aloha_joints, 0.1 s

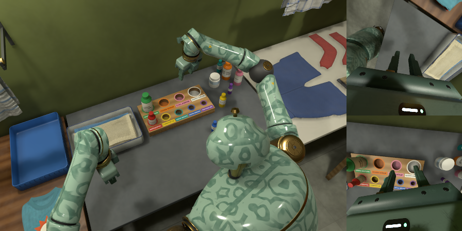R joints 139 33 -87 73 -129 126 -6, 693 -229 160, 21 0 -98, 4 -100 1, 49. L joints 154 59 -88 110 -120 151 83, 480 285 191, 1 0 -100, 100 -6 1, 25. Torso joints 58. Base. Camera 63 326 967, 48 -36 -80, -64 -77 -4
[2.691, 1.021, -1.535, 1.920, -2.101, 2.632, 1.443, 0.23, 2.424, 0.582, -1.520, 1.273, -2.248, 2.199, -0.110, 0.45, 0.058, 0.000, 0.000, 0.000]

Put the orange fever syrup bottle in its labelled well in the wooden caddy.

[2.692, 1.021, -1.536, 1.920, -2.102, 2.633, 1.443, 0.23, 2.443, 0.642, -1.546, 1.292, -2.263, 2.221, -0.093, 0.45, 0.058, 0.000, 0.000, 0.000]
